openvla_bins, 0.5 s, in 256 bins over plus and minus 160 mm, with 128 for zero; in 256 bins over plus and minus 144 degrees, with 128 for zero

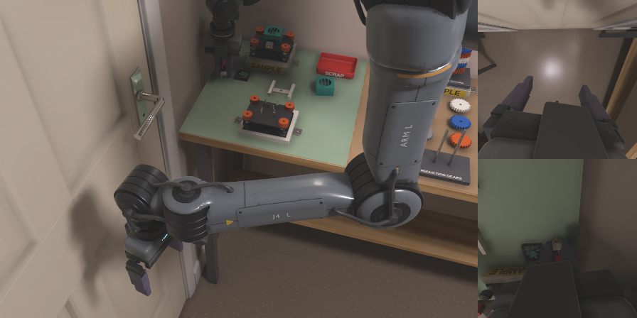R -43 -250 1391, 0 69 73, -99 -11 11, 19. L -145 196 893, 0 69 72, 47 -64 61, 94. Base. Camera 852, 0 -69 -72

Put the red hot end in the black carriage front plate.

136 121 92 128 128 128 23 128 128 128 128 128 128 255 128 128 128
